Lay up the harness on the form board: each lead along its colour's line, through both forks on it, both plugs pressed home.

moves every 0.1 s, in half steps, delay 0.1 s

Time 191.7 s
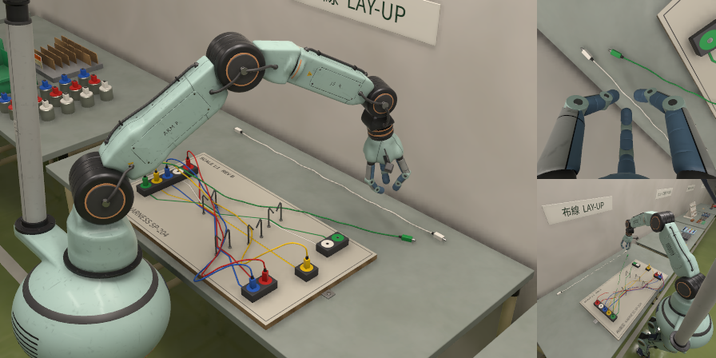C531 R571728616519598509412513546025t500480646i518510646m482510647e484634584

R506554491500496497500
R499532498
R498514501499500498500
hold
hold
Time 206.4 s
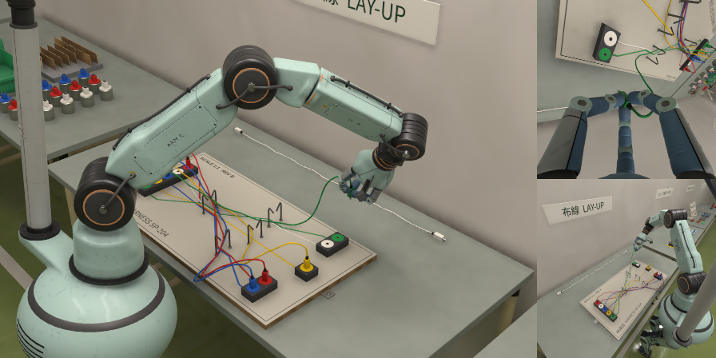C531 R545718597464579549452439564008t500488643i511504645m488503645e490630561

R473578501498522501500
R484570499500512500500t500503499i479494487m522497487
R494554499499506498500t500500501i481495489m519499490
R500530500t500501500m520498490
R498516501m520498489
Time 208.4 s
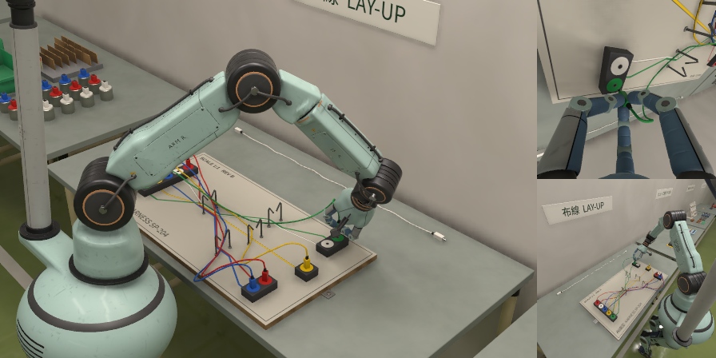C531 R539740597472580553463440571007t500488642i511504645m488501645e492633561

hold
Rm514499493
hold
hold
hold
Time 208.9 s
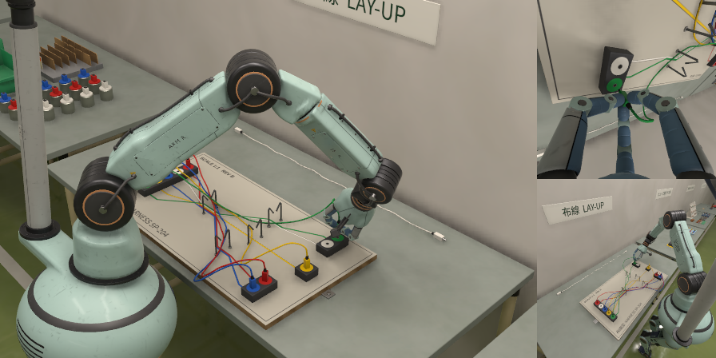C531 R539740597472580553463440571008t500488643i511503645m488501645e492633561

hold
Rt500502499i487496493
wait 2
Rm514500493
hold
R500502500497500500500
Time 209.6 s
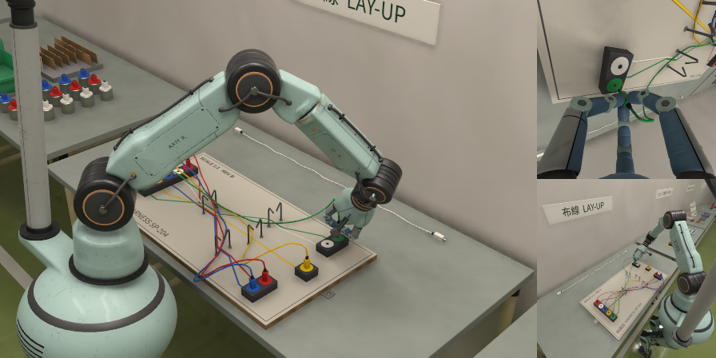C531 R539740597472580553463440571008t500488643i511503645m488501645e492633561

R499502498492498499500
R497502500488498497500
R498504501486498495500
R500508503490498497500
R500512503
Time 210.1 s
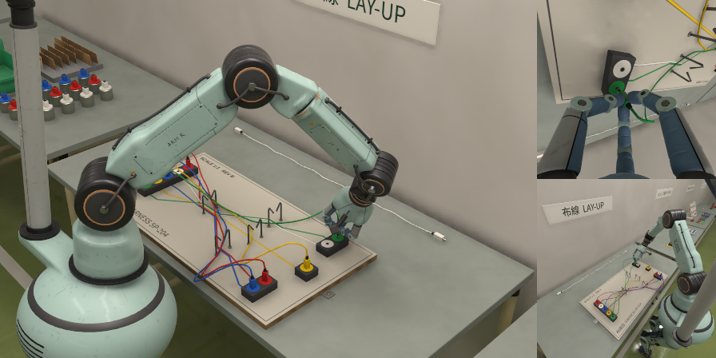C531 R539741597474585546461447575008t500488643i511503645m488502645e490631563

R501514502m515500493
R501512502
hold
hold
hold
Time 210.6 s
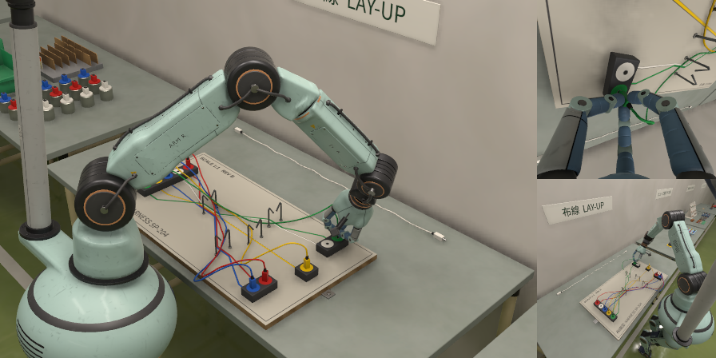C531 R539744597474586545461448576007t500488643i511504645m489502645e491633564

R500508500t500501500i486496493
R500514500
R500518500t500501500i485495492m515498493
R498520501t500502499i483493491m517496491
Rt500504498i482492489m519495489
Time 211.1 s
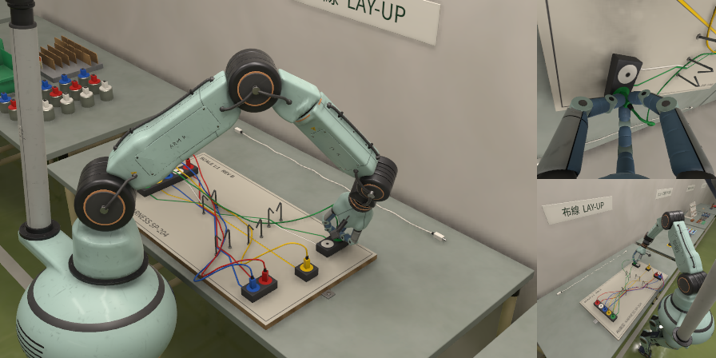C531 R539745597474585545461448576007t500489642i511504645m489503645e492634564

R498512501i481492488m520494489
Rm520495489
hold
Ri481493489
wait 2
R498506501
R498502501t500502499
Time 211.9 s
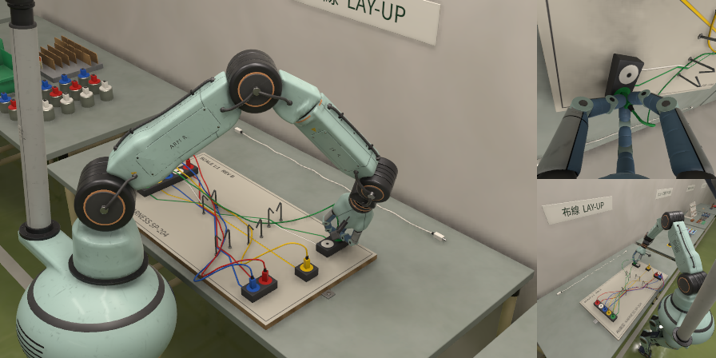C531 R539746597474585545461448576006t500491642i511504644m489503644e492634564

R498498501
R497494500i480493488
hold
Rt500504498
Ri480495489
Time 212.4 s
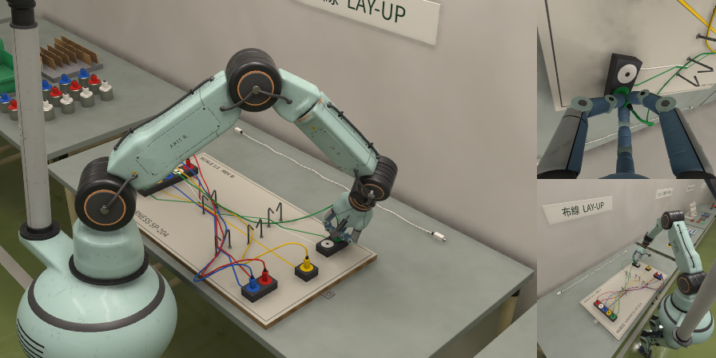C531 R539745598474586545461448576007t500489642i511503645m489502645e492634564

Rm521497489
hold
Ri480495488
Rt500503499i485495492m516497492
Rt500501500i495499498m506499498
Rt500499500i501501500m499501500
Rt500497500i503502500m497502500
Rt500497500
hold
Rt500501500
hold
R500498500
R504492495
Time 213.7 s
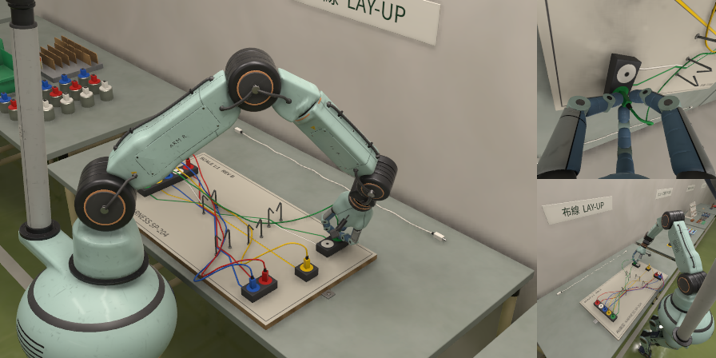C531 R539745597474586545461448576013t500487643i514505645m485504645e492633564

R508482487
R513464475t500497501i503503500m497504500
R516442468499502498500t500495502i503504501m497505501
R511422479497508500500t500494503i503504501m497505501
R503412498496518501500t500495502i502503501m498504501
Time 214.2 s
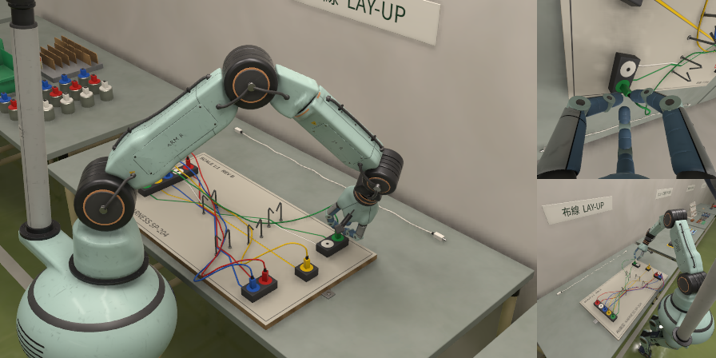C531 R541739593474586545461448576016t500486643i515506645m484505645e489630561

R488428537491534502500t500497502
R474448578488550501500t500498501
R463460603484564502500
R459468611484570505500i501501500
R458480617485572506500
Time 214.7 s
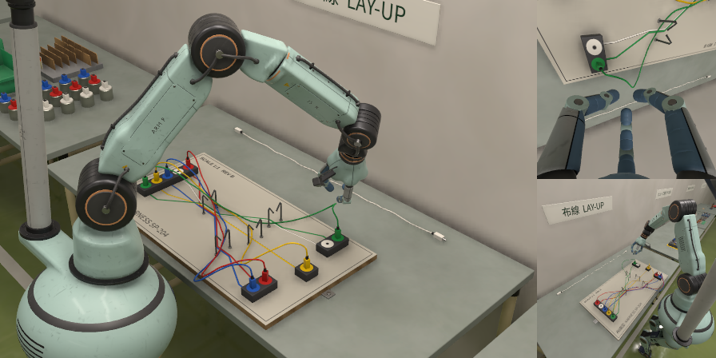C531 R538719606491590542493457590025t500480646i518510646m482510646e473615567

R460496619484572509500
R459508621487572512500
R459516621490572513500
R461520617491570514500
R461520617492570516500
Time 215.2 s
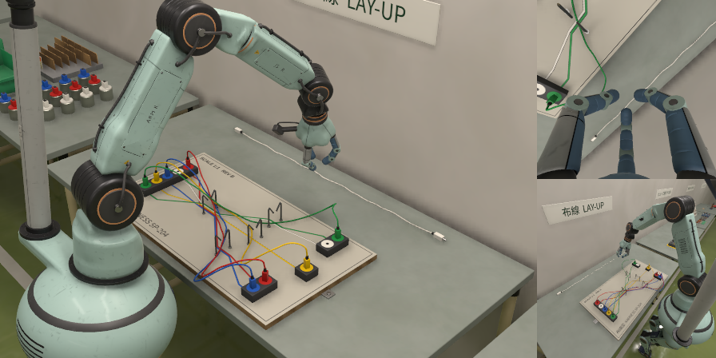C531 R526719638507596528556473578026t500479647i518510646m482510646e461612581

R460520619495572516500
R460520619496572518500
R460522619499572518500
R461522617502572519500
R460522616505572519500
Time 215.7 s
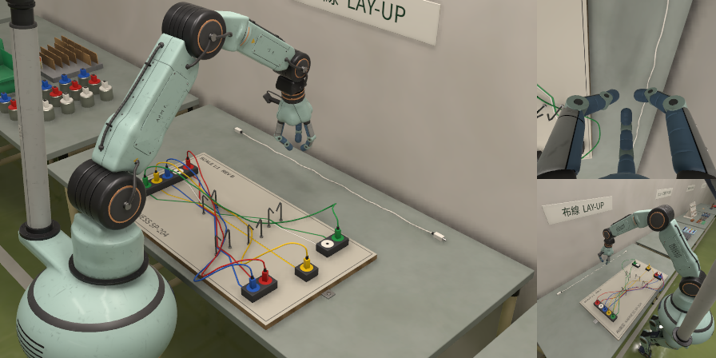C531 R516724666507598517593487534026t500479647i519510646m482510646e461623600

R462522615506570518500
R462528612508570517500
R464534605508568517500
R469536594509562516500
R473536581510554510500
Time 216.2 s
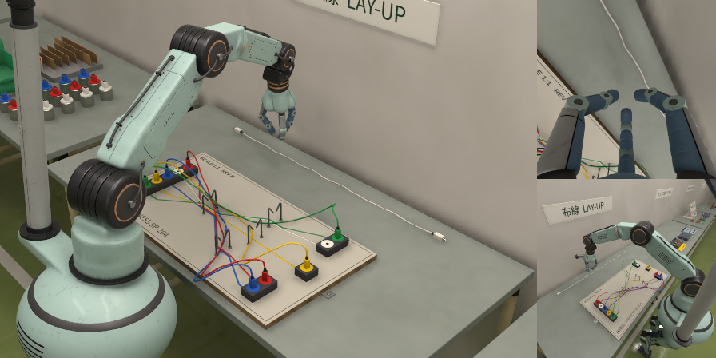C531 R504730697502599516595503468026t500479647i519510646m482510646e461642619

R478530564510544507500
R483524548508534507500
R490516530506522505500
R495512519504514502500
hold
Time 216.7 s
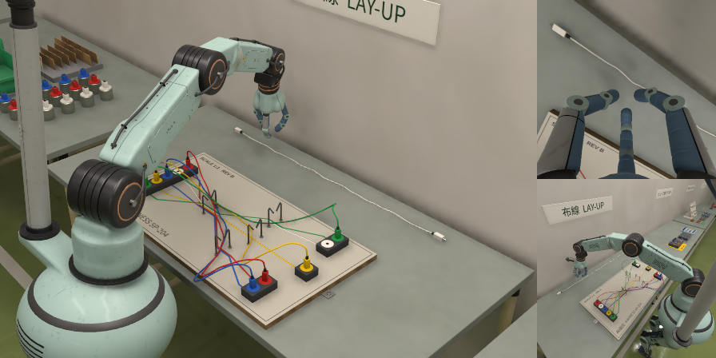C531 R497739717501597522571515432026t500479647i519510646m482510646e459655628

hold
hold
R500500500 B500502500
B500506500
B500512500
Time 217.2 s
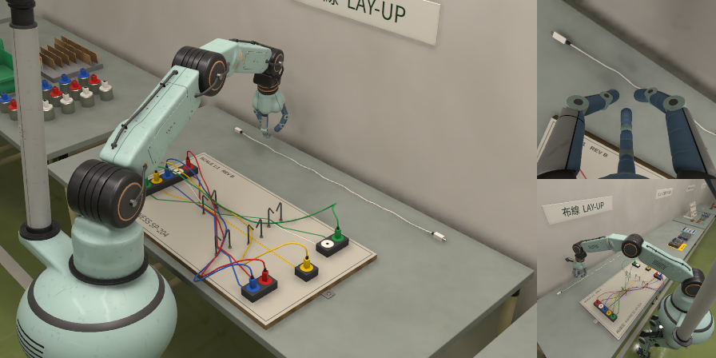C531 R497739718502597523570515430026t500479647i519510646m482510646e459656628

B501519500
B501524500
R500502503 B501528500
B501531499
B501534499
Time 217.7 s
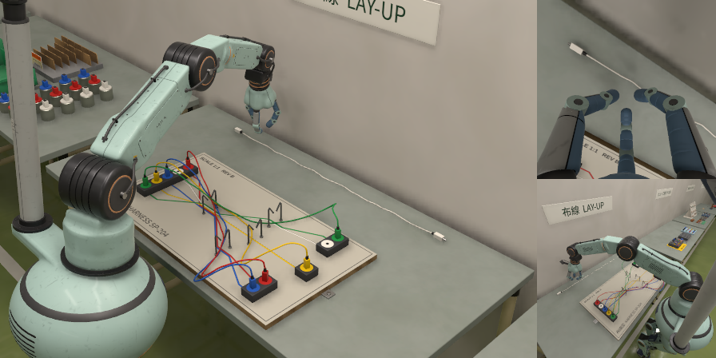C531 R490739726502597523570515430026t500479647i519510646m482510646e452656636

B501535500
B501534500
B501531500
B501528500
B501524500
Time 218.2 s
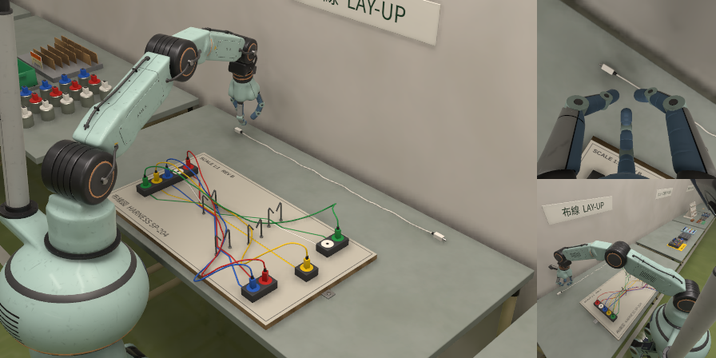C531 R478740740502597523570515430026t500479647i519510646m482510646e440656650

B501519499
B500514499
B500507500
hold
hold
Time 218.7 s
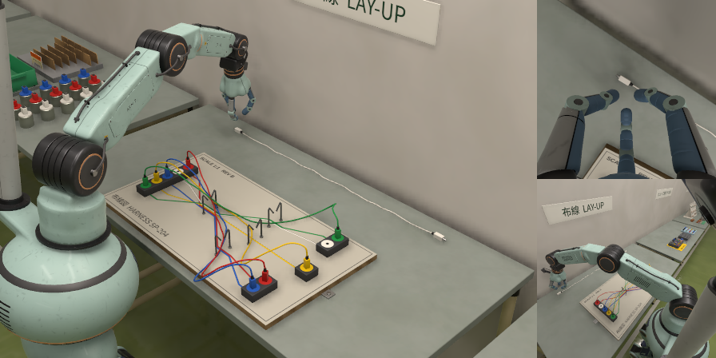C531 R472740747502597523569515430026t500479647i519510646m482510646e434656657

hold
hold
hold
R501506502
R504514502
